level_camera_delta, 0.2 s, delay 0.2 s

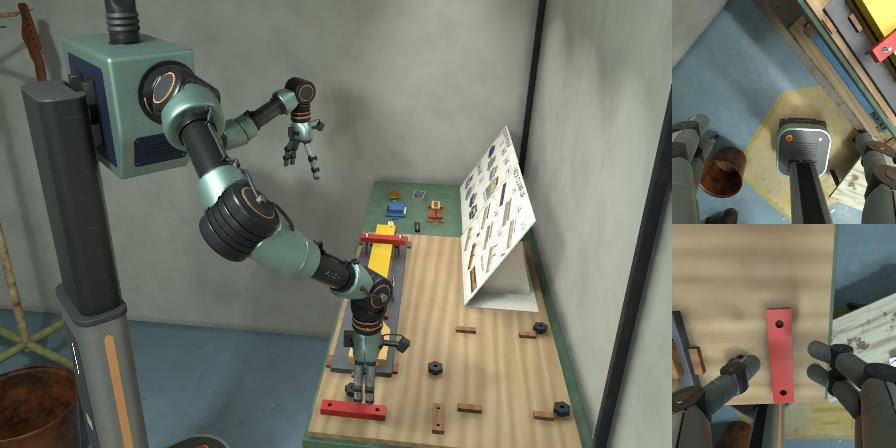R 58 848 1026, 0 100 0, -15 0 -99, 42, tips 0 -30 146, 12 29 146, -12 28 147. L -105 658 1811, 0 100 0, 59 0 -81, 126, tips 0 75 145, 12 -74 147, -12 -74 147. Base. Camera 936, 0 42 91, 100 0 0

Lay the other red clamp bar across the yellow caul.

R495545504500500500501t500500499i500500500m500500500 L500500500 B500500500
